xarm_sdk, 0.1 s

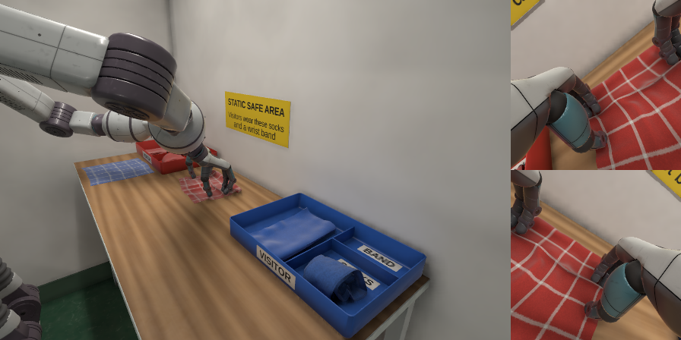R 722 -107 21, 1 0 -100, 100 -7 1, 39, tips 21 25 154, 30 85 155, 6 84 154. L 746 87 20, 0 0 -100, -99 16 0, 38, tips 21 -26 153, 29 -85 155, 6 -84 154. Base. Camera 262 -967 477, 56 75 -36, 80 -59 1
right.set_servo_cartesian([721.7, -106.7, 20.8, 179.7, 0.0, 86.2])
right.set_gripper_position(278)
right.move_thumb(20.8, 25.2, 153.5)
right.move_index(29.7, 85.4, 155.2)
right.move_middle(5.6, 83.7, 154.4)
left.set_servo_cartesian([746.2, 87.1, 20.4, -179.9, 0.0, -99.2])
left.set_gripper_position(273)
left.move_thumb(21.1, -25.9, 153.1)
left.move_index(29.4, -85.2, 154.7)
left.move_middle(5.8, -83.8, 154.5)
base.move(0.0, 0.0, 0.0)

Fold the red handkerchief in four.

right.set_servo_cartesian([721.4, -106.7, 16.7, 179.8, 0.2, 86.3])
right.set_gripper_position(199)
right.move_thumb(21.3, 31.1, 153.5)
right.move_index(29.8, 77.9, 154.2)
right.move_middle(5.7, 78.7, 154.4)
left.set_servo_cartesian([745.5, 87.2, 15.4, -180.1, 0.1, -99.2])
left.set_gripper_position(209)
left.move_thumb(21.0, -30.7, 153.2)
left.move_index(29.4, -79.8, 154.7)
left.move_middle(5.8, -78.8, 154.5)
base.move(-0.1, -0.1, 0.0)
